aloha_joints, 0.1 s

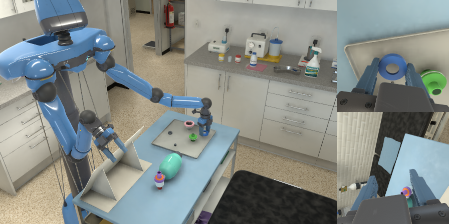R joints 1 17 141 1 -108 60, 545 -217 336, 77 0 -64, -56 -50 -67, 64. L joints 30 48 39 0 -87 -45, 606 522 39, 0 0 -100, -26 -97 0, 52. Torso joints 720. Base. Camera 1344 -976 1222, -48 70 -52, 83 55 -2
[0.526, 0.831, 0.686, -0.002, -1.515, -0.788, 0.56, 0.011, 0.296, 2.467, 0.013, -1.888, 1.047, 0.68, 0.720, 0.000, 0.000, 0.000]

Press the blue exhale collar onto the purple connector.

[0.458, 0.793, 0.831, 0.001, -1.631, -0.787, 0.43, 0.012, 0.296, 2.465, 0.014, -1.887, 1.047, 0.68, 0.720, 0.000, 0.000, 0.000]
